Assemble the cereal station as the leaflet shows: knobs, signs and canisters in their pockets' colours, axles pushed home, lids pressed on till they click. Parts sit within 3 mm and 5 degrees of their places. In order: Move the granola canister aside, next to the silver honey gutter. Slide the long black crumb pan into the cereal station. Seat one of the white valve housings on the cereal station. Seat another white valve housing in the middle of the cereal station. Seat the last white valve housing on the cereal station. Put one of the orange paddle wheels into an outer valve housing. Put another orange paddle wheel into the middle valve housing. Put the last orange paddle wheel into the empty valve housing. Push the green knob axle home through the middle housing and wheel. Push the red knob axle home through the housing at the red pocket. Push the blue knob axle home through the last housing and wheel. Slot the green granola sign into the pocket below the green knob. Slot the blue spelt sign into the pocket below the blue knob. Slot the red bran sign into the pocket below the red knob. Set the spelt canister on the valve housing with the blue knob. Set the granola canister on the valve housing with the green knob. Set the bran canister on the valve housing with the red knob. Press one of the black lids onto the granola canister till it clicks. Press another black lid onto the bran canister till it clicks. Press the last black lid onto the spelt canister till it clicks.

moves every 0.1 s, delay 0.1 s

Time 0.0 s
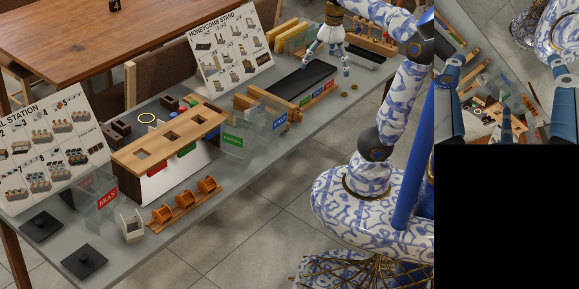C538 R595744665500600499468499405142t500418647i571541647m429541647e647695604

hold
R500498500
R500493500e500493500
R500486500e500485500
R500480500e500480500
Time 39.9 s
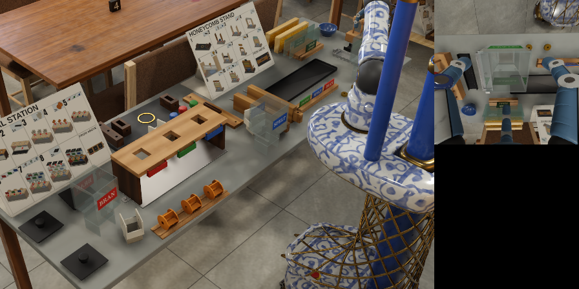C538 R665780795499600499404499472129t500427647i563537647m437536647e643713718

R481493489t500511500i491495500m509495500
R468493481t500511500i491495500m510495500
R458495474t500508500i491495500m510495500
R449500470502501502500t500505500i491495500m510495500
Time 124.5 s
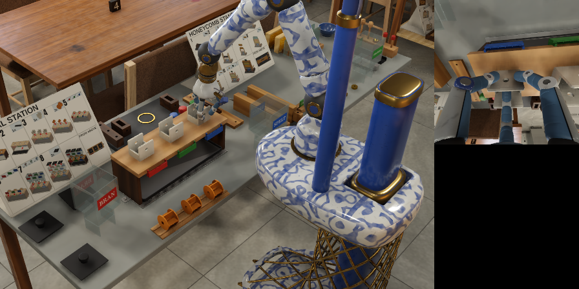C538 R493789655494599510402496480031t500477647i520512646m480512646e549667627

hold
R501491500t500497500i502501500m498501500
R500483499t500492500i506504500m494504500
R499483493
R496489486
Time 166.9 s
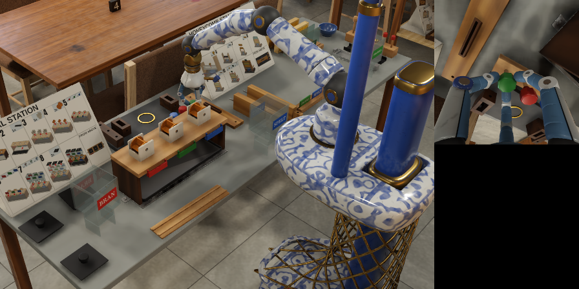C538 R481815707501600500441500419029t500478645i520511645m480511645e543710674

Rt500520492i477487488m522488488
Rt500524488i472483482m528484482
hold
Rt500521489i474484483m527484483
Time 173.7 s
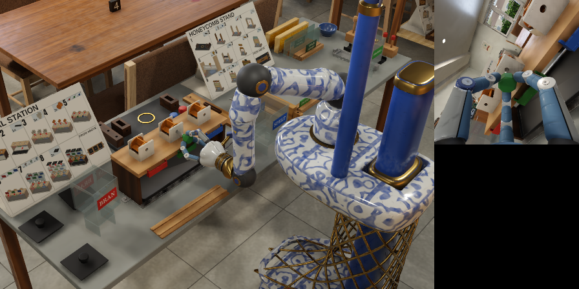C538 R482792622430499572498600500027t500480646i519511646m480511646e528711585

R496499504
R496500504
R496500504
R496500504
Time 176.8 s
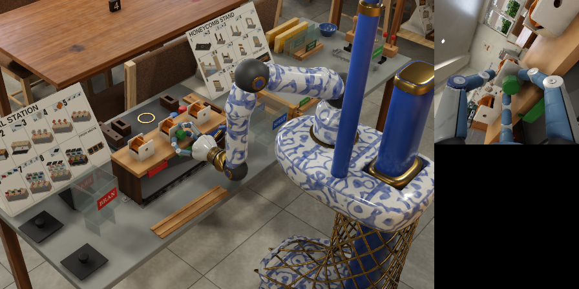C538 R475791628430499572498600499054t500466647i530518646m469518646e527710588

hold
R508500493
R517500485
R520500480
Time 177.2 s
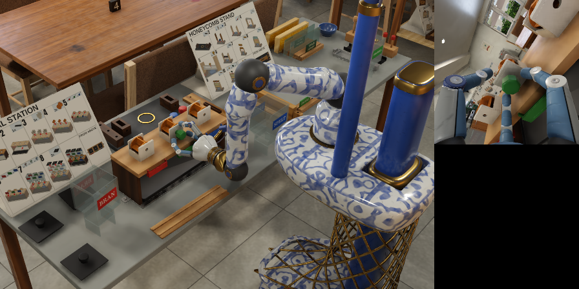C538 R478791626430499572498600500055t500465647i531518646m469518646e528710586

R519500482
R512500489
hold
hold
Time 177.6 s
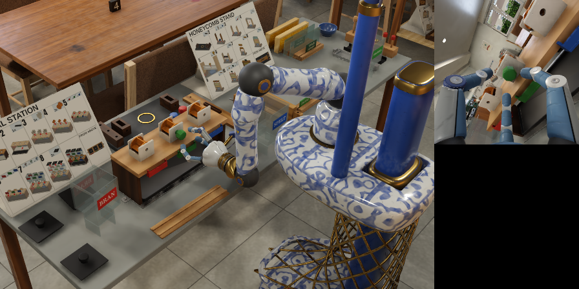C538 R484791620430499572498600500055t500465647i531518646m469518646e530710583

hold
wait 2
R500490501497503502500t500505500i496498500m504498500
R499478503495506504500
R498468510492509506500i496498500m504498500
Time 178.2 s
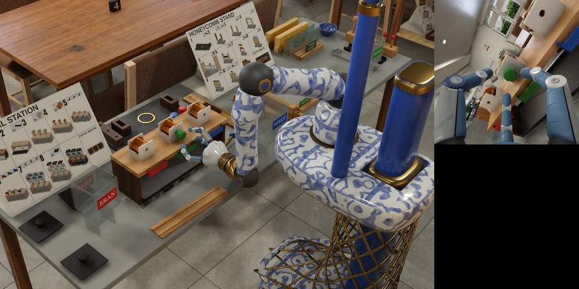C538 R484788620432500574497600497052t500467647i530517646m470517646e531706585

R497464518488513508500t500504499i495497499m505497499
R495467530484516509500t500501500i499499500m501499500
R493473542481519510500t500499500
R491480551477521510500
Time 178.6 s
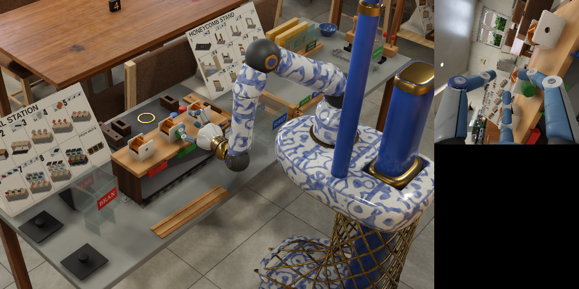C538 R483775630448509585483596480043t500471646i526515646m474515646e536691597

R491485555473522509500t500499500
R491488557470523507500
R492492557469521506500
R492497557467519504500
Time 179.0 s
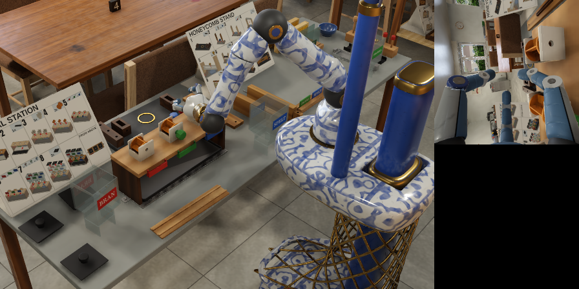C538 R479770653475540588461579453045t500469646i526515646m474515646e542679616

R492502557466517503500
R492506557465515501500
R493510557464513501500e509506560
R494516556465510500500e506517566
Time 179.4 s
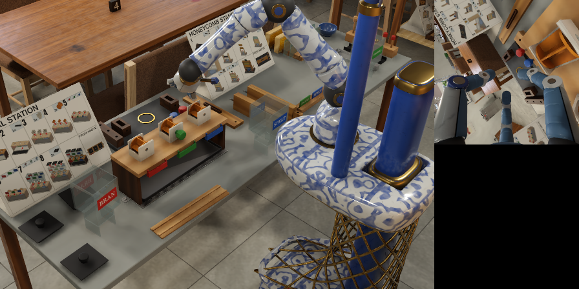C538 R476773675493578563444549433045t500469646i526515646m474515646e547678638

R495523552467507500500
R496533541469504499500
R497541529472502499500
R499543518478501499500
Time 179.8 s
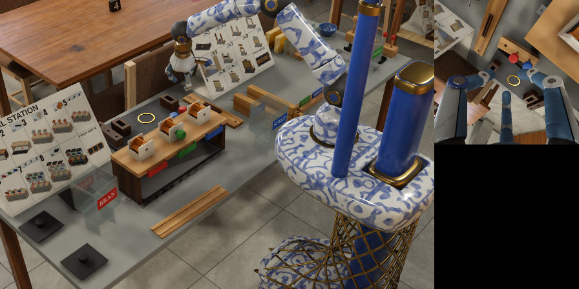C538 R473784694499598521437516424045t500469646i526515646m474515646e545693663

R500540509483500499500
R501532503490500500500
R501523500
R501512499
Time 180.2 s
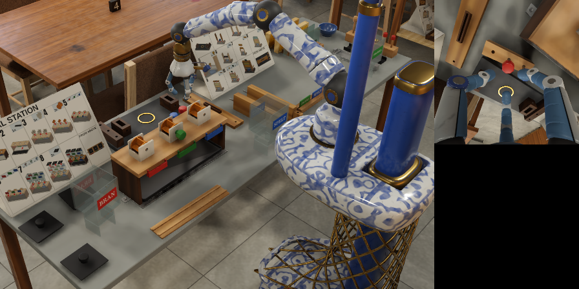C538 R472799697500600500436500423045t500469646i526515646m474515646e543706672

R500504499
hold
hold
hold
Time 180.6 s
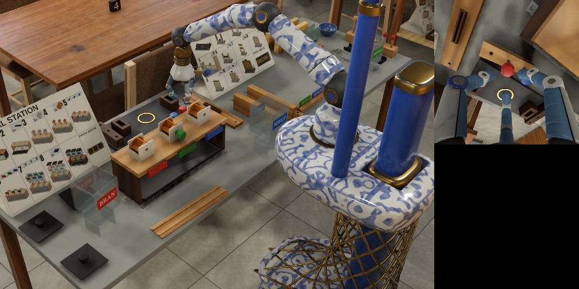C538 R472801697500600500436500423045t500469646i526515646m474515646e543706672

hold
hold
hold
R500500499
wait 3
R499508500500498500500
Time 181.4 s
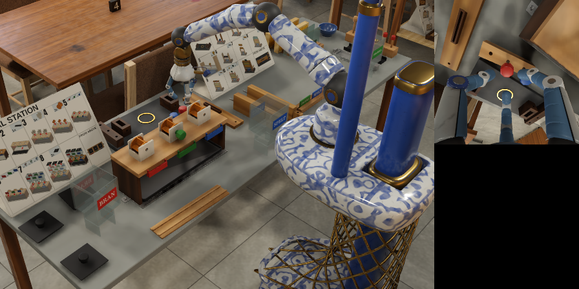C538 R472802697500600500436500423045t500469646i526515646m474515646e543706672

R498518500500495500500
R498524501500495500500
R499524501500497500500
R500521500
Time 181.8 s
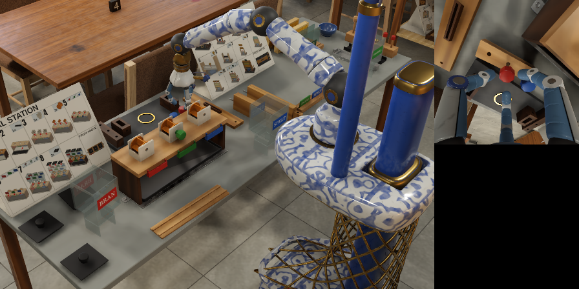C538 R472810697500600500441500419045t500469646i526515646m474515646e541711673

R499516500500499500500
R499508500
R500503499
hold
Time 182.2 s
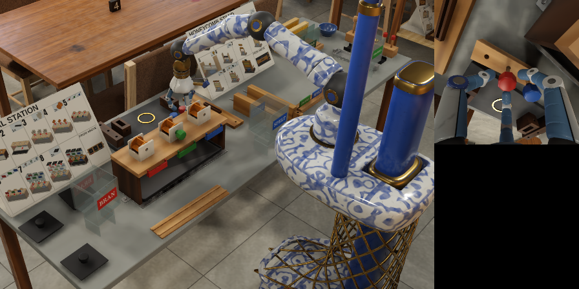C538 R471815697500600500442500419045t500469646i526515646m474515646e540714673

hold
Rt500502500i498499500m502499500
Rt500508500i493496500m507496500
Rt500511500i490495500m510495500
Rt500502499i497499499m503499499
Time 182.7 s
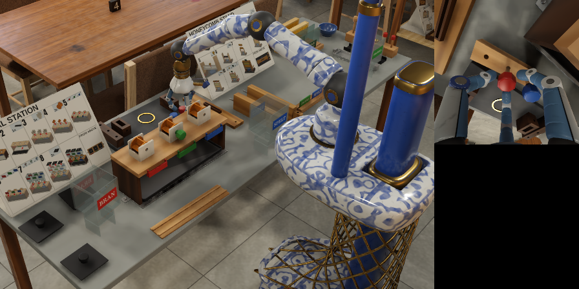C538 R471815697500600500442500419033t500476646i522512647m478512647e540714673

Rt500509497i488493495m512493495
Rt500517492i478487487m522487487
Rt500523489i472484482m528484482
Ri473485483m527485483
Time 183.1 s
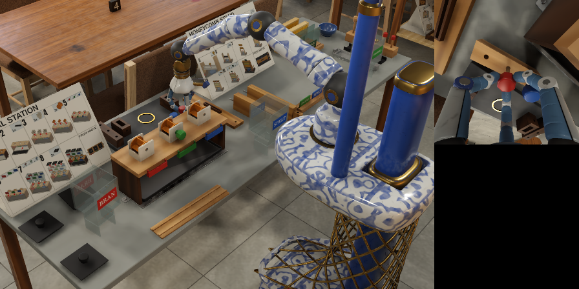C538 R471815697500600500442500419027t500479645i519510645m481511645e540714673

hold
hold
R500489500
R500476500
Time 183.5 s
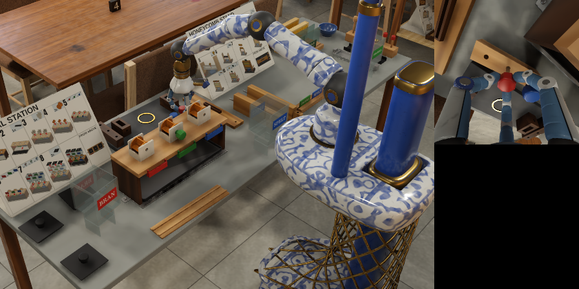C538 R471814697500600500442500419027t500479645i519510645m482511645e540713673

R501461500
R501451499501500501500
R501444494505497505500
R501443485510493509500
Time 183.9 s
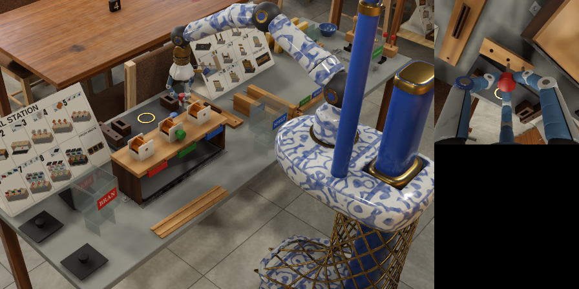C538 R471794696496600503443501418027t500479645i519510645m482511645e545700670

R501451473514489511500
R501462462516486512500
R501474449519483512500
R501483440523481512500
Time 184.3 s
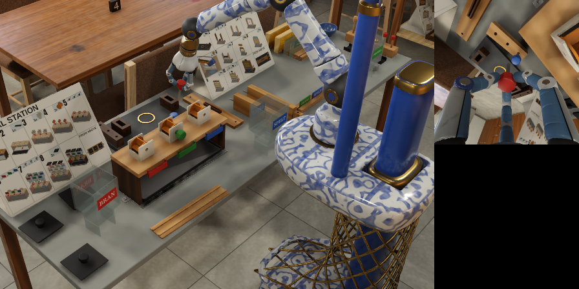C538 R471777682476594524459513410027t500479645i519510645m482511645e556677653

R501490438525481512500e508469434
R502493439526482511500e505480437
R503495438528482509500
R500495436532483509500
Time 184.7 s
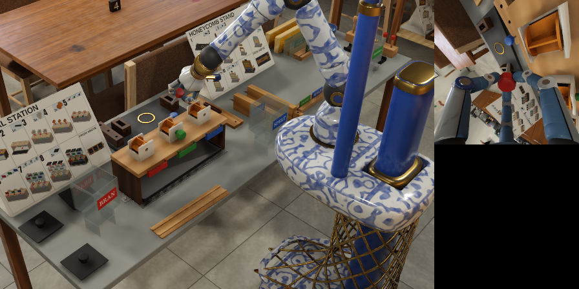C538 R473774656452574547480542412027t500479645i519510645m482511645e559668628

R497497434535484509500
R497499432536485508500i473487483
R498503432536488506500
R498507433537491505500
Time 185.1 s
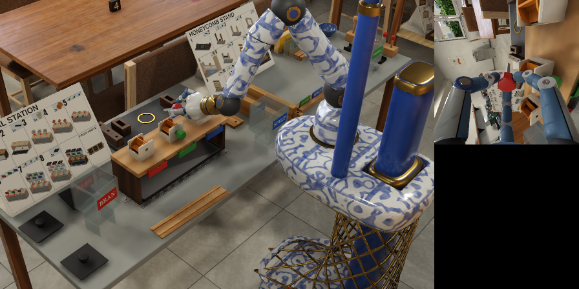C538 R472772629433539563491580440027t500479645i519511645m482511645e547675609

R498513435536494504500
R499518435534497502500
R499524441528499499500
R499529448522500496500
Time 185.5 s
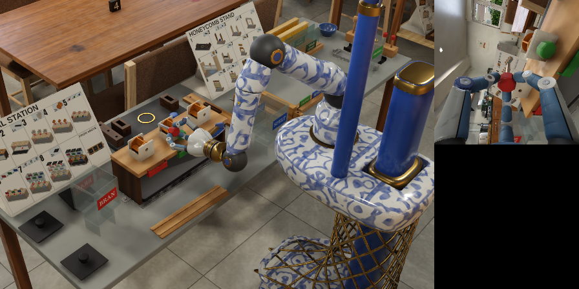C538 R472778602427507569492598482027t500479645i519511645m482511645e535698585

R498531459516500495500
R498529469510500494500
R497525482506500495500
R494518494503499497500
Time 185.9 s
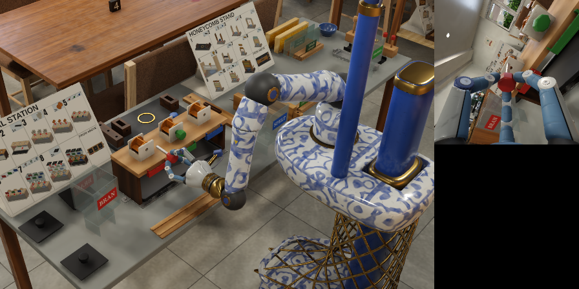C538 R471790588428500569499600499027t500479645i519511645m482511645e533715573

R490510504
R487503510
R490500510
hold
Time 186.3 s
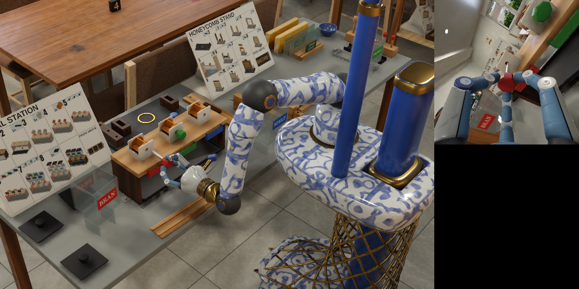C538 R466793591427500569500600500027t500479645i519511645m481511645e532718575

R500500501
hold
hold
R502500498499498503500
R503501494497496507500
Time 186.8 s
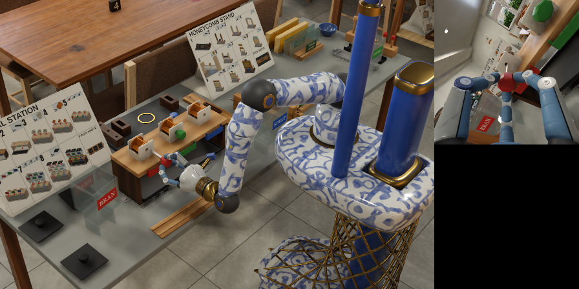C538 R466793591427500568500600500027t500479645i519511645m481511645e532718574

R503501494496497507500
hold
hold
hold
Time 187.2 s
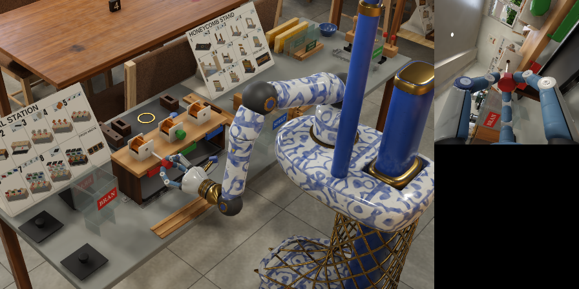C538 R467793589425497566493600496027t500479645i519511645m481511645e532719573

R499500502
R498500503501500500500
R497499504501499500500
R497499504
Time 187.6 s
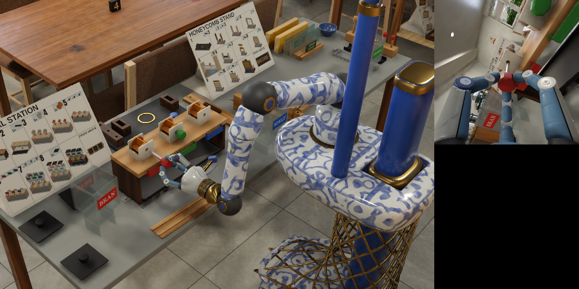C538 R466793590425497566493600496027t500479645i519511645m481511645e532719574

R496499504
R496500504
R496500504
R496500505
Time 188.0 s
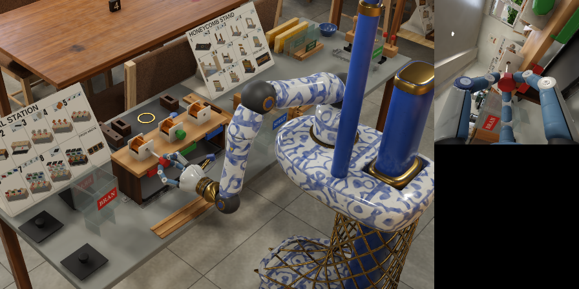C538 R464793592424497565493600496027t500479645i519511645m481511645e531719574

R496500504
R496499504
R497499504
R497499504
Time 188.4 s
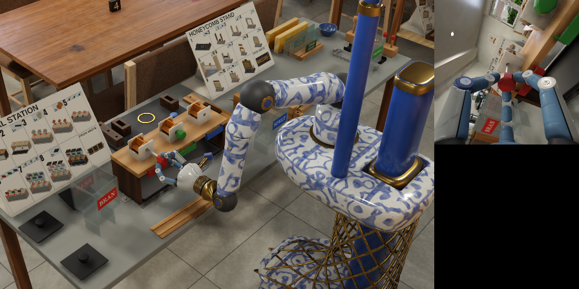C538 R463793594424497565493600496027t500479645i519511645m481511645e531719575

R496500504
R496500504
R496500504
R496499504
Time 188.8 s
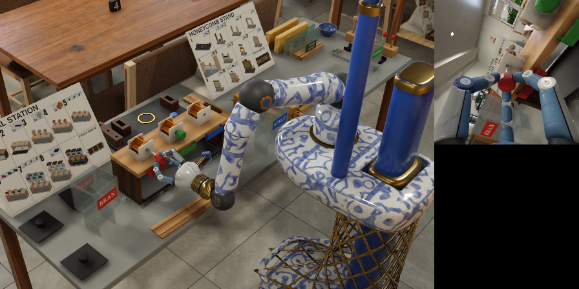C538 R461793595424497565493600496027t500479645i519511645m481511645e530719576

R496500505
R496500505
R496500504
R497499504
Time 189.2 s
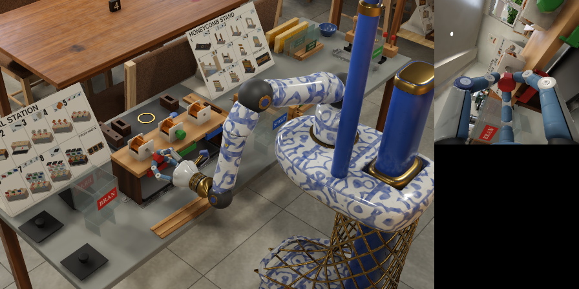C538 R459793597424497565493600496027t500479645i519511645m481511645e529719577

R497499504
R496499504
R496500504
R496500504
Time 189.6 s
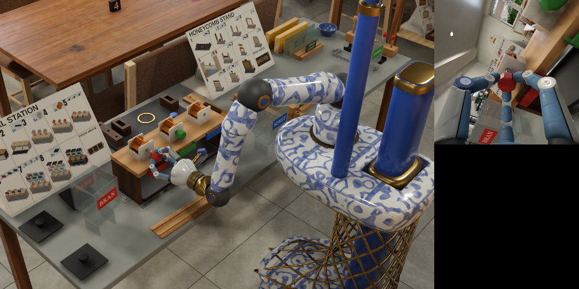C538 R458793598424497565493600496027t500479645i519511645m481511645e529719578

R496500504
R496500505
R496499505
R496499504
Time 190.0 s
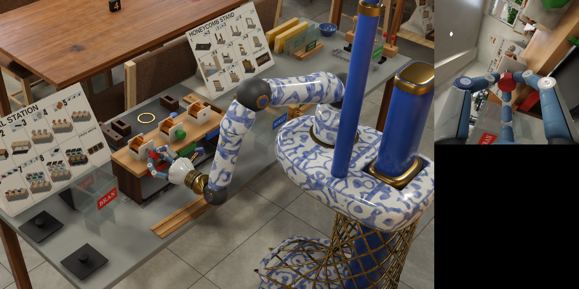C538 R456793600424497565493600496027t500479645i519511645m481511645e528719579

R497499504
R497500504501500500500e497501505
R496500504
R496500504
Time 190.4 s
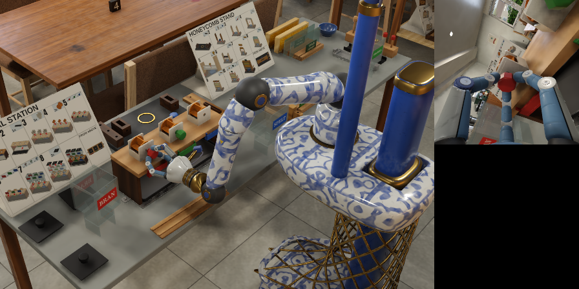C538 R454793602424496565493600497027t500479645i519511645m481511645e527720581

R496500504
R496499504
R498499503
R499500502i473487484m527486484
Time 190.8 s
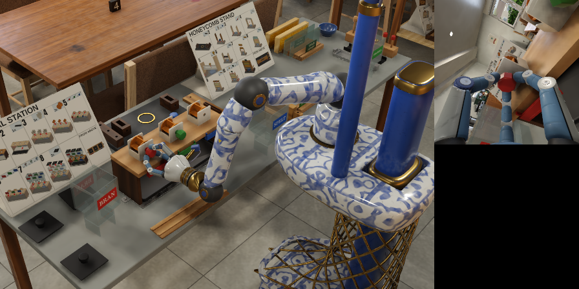C538 R453793603424496565493600497027t500479645i518511645m481511645e527720581

hold
R500500500
hold
hold
hold
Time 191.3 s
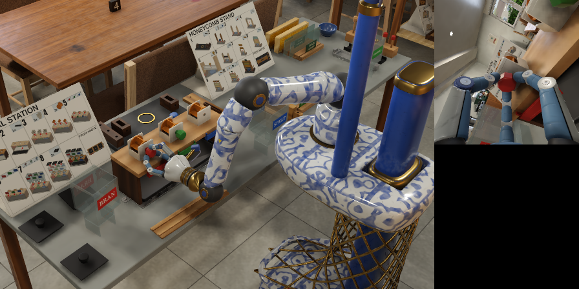C538 R453793603424496565493600497027t500479645i518511645m481511645e527720581

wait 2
R500499501t500517492i476489487m523488487
Rt500507497i489495496m510495496
R500498501t500499500i500499500m500500501
Rt500499500i501500500m499500500
R500498501t500498500i501501500m499501500
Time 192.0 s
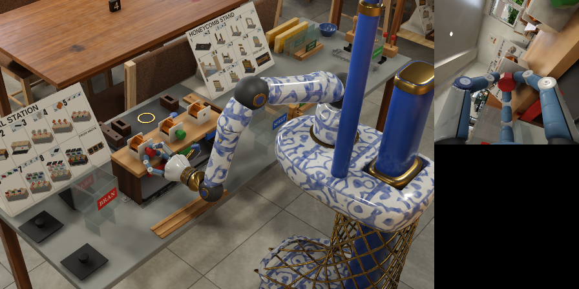C538 R453792603424496565493600497030t500477646i520512646m480512646e527720581

Ri501501499m499501499
R500498500t500496500i504502500m497502500
Rt500490501i510505500m490505500
R500499500t500489501i512506501m489506501
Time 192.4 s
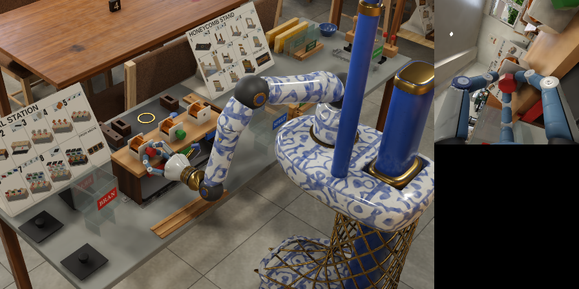C538 R453792603424496565493600497039t500473646i524514646m476514646e527719581

Ri507504500m493504500
Ri503502500
hold
R500500500499500500500t500503500i499500500m502499500
R501502500497502499500t500504500i497499500m504498500
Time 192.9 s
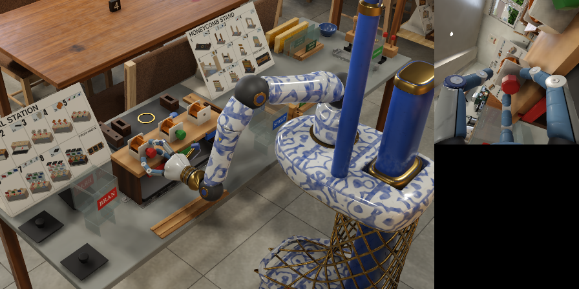C538 R453792603424496565493600497054t500465647i530517646m469518646e527719582

R501504500496504498500
R501503499i497500500m503498500
Rt500507498i492498498m508495498
Rt500500501i499503501m500499500
